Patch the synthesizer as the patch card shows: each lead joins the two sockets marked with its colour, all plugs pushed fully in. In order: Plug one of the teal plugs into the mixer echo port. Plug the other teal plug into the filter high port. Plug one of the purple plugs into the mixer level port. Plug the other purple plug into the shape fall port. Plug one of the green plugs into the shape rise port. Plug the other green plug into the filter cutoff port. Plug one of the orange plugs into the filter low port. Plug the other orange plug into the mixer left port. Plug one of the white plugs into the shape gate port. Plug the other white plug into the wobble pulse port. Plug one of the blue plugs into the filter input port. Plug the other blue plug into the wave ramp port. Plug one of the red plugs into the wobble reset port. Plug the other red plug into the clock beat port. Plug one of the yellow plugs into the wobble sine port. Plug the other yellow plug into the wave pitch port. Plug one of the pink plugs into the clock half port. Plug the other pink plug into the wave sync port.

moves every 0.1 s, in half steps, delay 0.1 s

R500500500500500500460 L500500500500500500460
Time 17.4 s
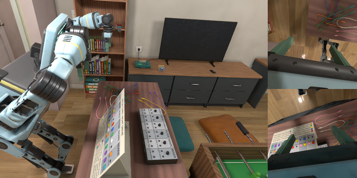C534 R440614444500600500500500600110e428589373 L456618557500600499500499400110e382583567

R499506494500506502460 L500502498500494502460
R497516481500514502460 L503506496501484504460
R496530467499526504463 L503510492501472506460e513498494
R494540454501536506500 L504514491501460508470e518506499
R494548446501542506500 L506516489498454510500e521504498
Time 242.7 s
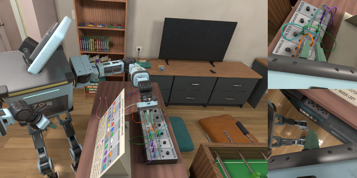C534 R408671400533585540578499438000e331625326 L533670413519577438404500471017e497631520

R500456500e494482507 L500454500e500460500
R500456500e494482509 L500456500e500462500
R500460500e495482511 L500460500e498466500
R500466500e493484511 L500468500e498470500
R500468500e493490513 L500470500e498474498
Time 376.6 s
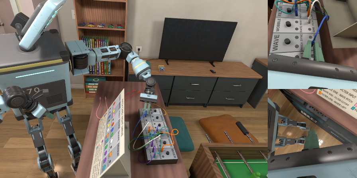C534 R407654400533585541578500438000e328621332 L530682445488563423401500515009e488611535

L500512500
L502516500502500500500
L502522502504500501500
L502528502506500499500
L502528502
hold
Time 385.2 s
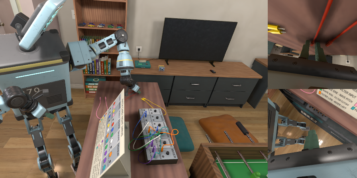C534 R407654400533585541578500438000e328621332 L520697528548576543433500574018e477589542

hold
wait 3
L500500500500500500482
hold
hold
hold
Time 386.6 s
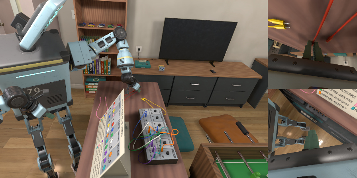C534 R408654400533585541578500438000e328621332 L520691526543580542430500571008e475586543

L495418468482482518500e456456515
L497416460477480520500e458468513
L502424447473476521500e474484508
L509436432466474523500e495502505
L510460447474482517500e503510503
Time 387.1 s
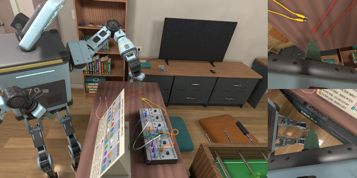C534 R407654400533585541578500438000e328621332 L520669515521593530417500556000e465576546

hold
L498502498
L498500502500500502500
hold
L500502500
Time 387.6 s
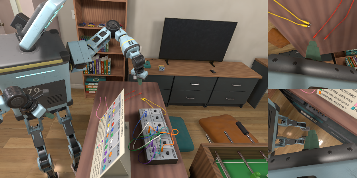C534 R407654400533585541578500438000e328621332 L521666510514596523415500552000e465577547

L500502502500500500536
L502512509505504497500
L503526515512510492500
L505544524517518487500
L507554532520522484500
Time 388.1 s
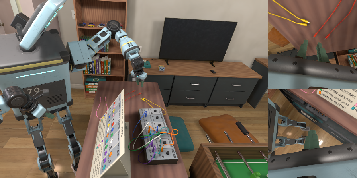C534 R407654400533585541578500438000e328621332 L521670512519594527418500557034e466577546

L508560537522524482500
L508564537523524480500
L509560533521522480500
L508552528519520480500
L505538522514518483500e519530498
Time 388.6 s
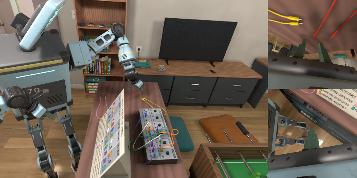C534 R408654400533585541578500438000e328621332 L523687522541582539432500573036e473581543

L505526513509512488500
L503514507505506495500
hold
hold
hold
hold
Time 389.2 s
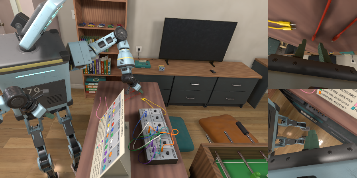C534 R407654400533585541578500438000e328621332 L524692524550577540438500578036e476586542

hold
L502502500500500498482
L500506502
L500510502
L500510502
L500510500498498500500
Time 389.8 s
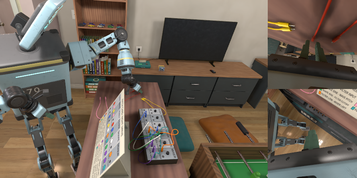C534 R407654400533585541578500438000e328621332 L524693525551576540438500578018e477587542

L500510500
L500510500500500500500
L500510500
L500510500
L500510500
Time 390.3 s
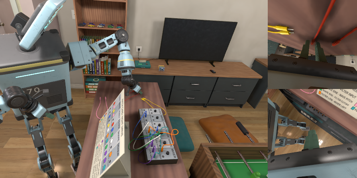C534 R407654400533585541578500438000e328621332 L524696525550576540437500578018e479589541

L500510500
L500500500
hold
hold
hold
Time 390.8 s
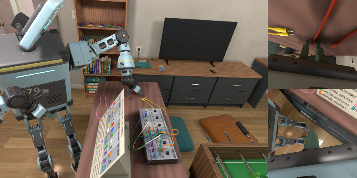C534 R407654400533585541578500438000e328621332 L524697525550576540437500578018e479589541

hold
hold
L500500500500500500482
hold
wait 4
L497484493497496505500
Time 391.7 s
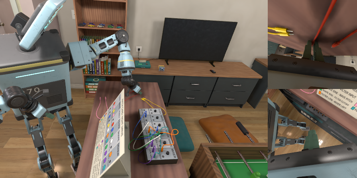C534 R407654400533585541578500438000e328621332 L524697525550576540437500578008e479589541

L493464486492490510500
L488442479489482514500
L488426471484478517500
L493422459477474521500e462462514
L496426446470470526500e470480514
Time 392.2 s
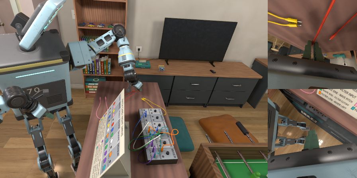C534 R407654400533585541578500438000e328621332 L522685520538584539428500569008e473581543

L503436431463468529500e487500511
L508446418459468528500e505518507
L515456407455470527500e518532502
L520464402452470524500e525540497
L524466401450470522500e526542495
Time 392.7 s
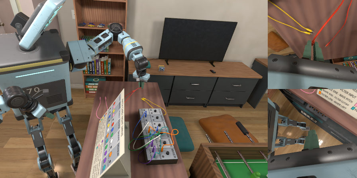C534 R407654400533585541578500438000e328621332 L524667500507599512411500545008e471582545

L526466401449470517500
L526468399450470513500
L529470398450472511500
L529478396453476510500
L531488396456478506500
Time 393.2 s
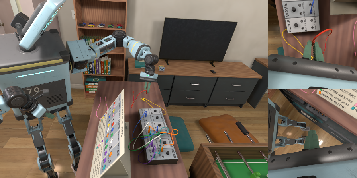C534 R407654400533585541578500438000e328621332 L531658472494594465402500518008e478593543

L531500398460482503500
L530510400465486500500
L528518402469488499500
L527526406473490500500
L524542411478492499500
